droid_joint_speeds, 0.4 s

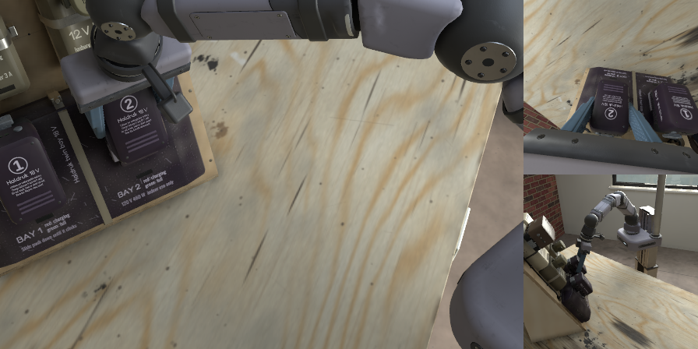R joints -39 41 61 -17 64 54, 563 316 1098, 35 -6 -94, 15 99 0, 71. Torso joints 870. Camera 41 528 1739, 44 -37 -82, -63 -78 1

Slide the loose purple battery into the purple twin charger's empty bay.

[0.00, 0.03, 0.12, 0.09, -0.08, 0.00, 0.52, 0.000]
